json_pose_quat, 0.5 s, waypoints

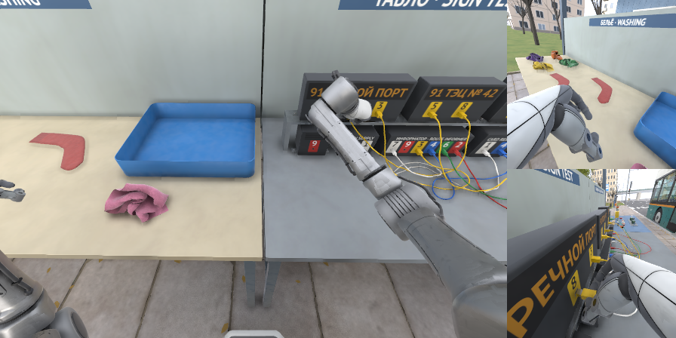R 817 -353 1007, 60 -2 -80, -4 -100 0, 4, tips 17 36 122, 19 64 124, 7 49 67, -11 47 60. L 446 561 1046, 58 -28 -77, -43 -90 0, 15, tips 16 -28 122, 18 -73 124, 7 -47 80, -11 -44 71. Base. Head 0 46. Camera 136 1 1435, 69 0 -72, 0 -100 0
{"right": {"position": [0.817, -0.353, 1.007], "rotation": [0.004, 0.948, -0.018, 0.317], "gripper": 0.004, "thumb": [0.017, 0.036, 0.122], "index": [0.019, 0.064, 0.124], "middle": [0.007, 0.049, 0.067], "ring": [-0.011, 0.047, 0.060]}, "left": {"position": [0.446, 0.561, 1.046], "rotation": [0.076, 0.917, -0.206, 0.332], "gripper": 0.015, "thumb": [0.016, -0.028, 0.122], "index": [0.018, -0.073, 0.124], "middle": [0.007, -0.047, 0.080], "ring": [-0.011, -0.044, 0.071]}, "base": [0.000, 0.000, 0.000], "head": [-0.001, 0.801]}

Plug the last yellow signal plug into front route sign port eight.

{"right": {"position": [0.822, -0.353, 1.007], "rotation": [0.003, 0.948, -0.018, 0.318], "gripper": 0.000, "thumb": [0.019, 0.051, 0.117], "index": [0.022, 0.049, 0.116], "middle": [0.007, 0.048, 0.067], "ring": [-0.011, 0.046, 0.061]}, "left": {"position": [0.446, 0.562, 1.046], "middle": [0.007, -0.047, 0.079], "ring": [-0.011, -0.044, 0.070]}}
